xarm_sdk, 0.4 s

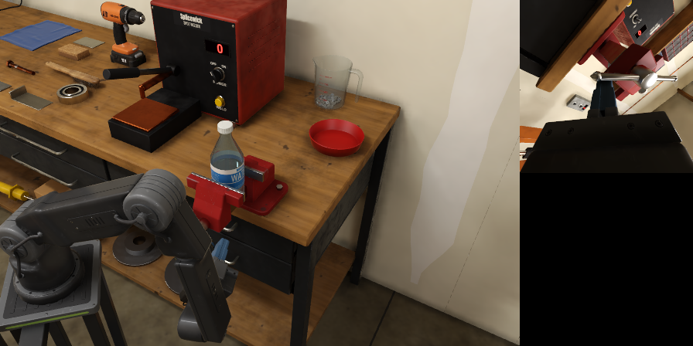R 357 -3 14, 45 87 18, -82 33 47, 0. Camera 277 -686 767, 19 76 -62, 97 -24 0
arm.set_servo_cartesian([356.9, -2.9, 13.9, 69.1, 60.1, 134.2])
arm.set_gripper_position(0)

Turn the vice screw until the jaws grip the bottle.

arm.set_servo_cartesian([321.6, 33.5, -19.9, 70.1, 60.2, 135.1])
